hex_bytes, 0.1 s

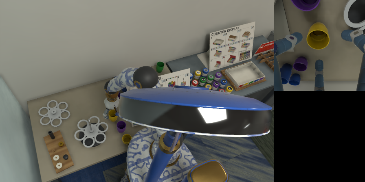R -62 1183 678, 1 100 2, -99 0 14, 76, tips 0 -43 146, 45 26 146, -37 21 147. Base. Camera 1298, 6 82 57, 100 -7 0

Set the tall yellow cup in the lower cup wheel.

7E580083480480F8027BF8008008007F17FB800800800800800800800
